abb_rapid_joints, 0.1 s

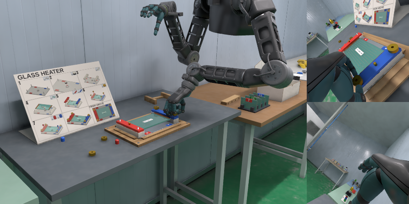R joints 10 6 -27 141 28 -64 -6, 419 41 449, 46 54 -70, 44 54 71, 96, tips 15 -12 123, 21 106 124, 4 106 125, -13 107 122. L joints -8 38 -45 123 -16 -78 77, 345 175 48, 0 0 -100, -95 -32 0, 14, tips 17 -26 107, 18 -67 108, 6 -43 74, -10 -40 65. Torso joints 526. Base. Camera 746 1420 546, -22 -92 -31, -97 24 0
T_ROB_R: MoveAbsJ [10.2,6.2,-27.3,141.3,27.7,-64.4,-5.8], vmax, fine, tool0;
T_ROB_R: g_MoveTo 96.0;
T_ROB_R: Set_thumb [15.0,-12.0,123.1];
T_ROB_R: Set_index [21.1,105.7,124.2];
T_ROB_R: Set_middle [4.0,106.3,125.3];
T_ROB_R: Set_ring [-12.5,106.7,121.6];
T_ROB_L: MoveAbsJ [-7.6,38.3,-45.4,122.8,-16.1,-78.2,76.7], vmax, fine, tool0;
T_ROB_L: g_MoveTo 13.7;
T_ROB_L: Set_thumb [17.2,-26.4,106.7];
T_ROB_L: Set_index [17.5,-66.7,108.0];
T_ROB_L: Set_middle [6.2,-43.3,73.6];
T_ROB_L: Set_ring [-9.8,-40.2,65.5];
Set_torso [526.4];
Set_base [0.0,0.0,0.0];

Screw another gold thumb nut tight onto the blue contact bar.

T_ROB_R: MoveAbsJ [10.2,6.1,-27.4,141.2,27.6,-64.1,-5.9], vmax, fine, tool0;
T_ROB_L: MoveAbsJ [-8.3,25.8,-42.9,118.1,-24.8,-94.4,89.1], vmax, fine, tool0;
T_ROB_L: g_MoveTo 13.4;
T_ROB_L: Set_thumb [17.6,-26.7,106.5];
T_ROB_L: Set_middle [6.2,-43.4,73.8];
T_ROB_L: Set_ring [-9.8,-40.2,65.6];
Set_base [0.1,0.0,0.0];
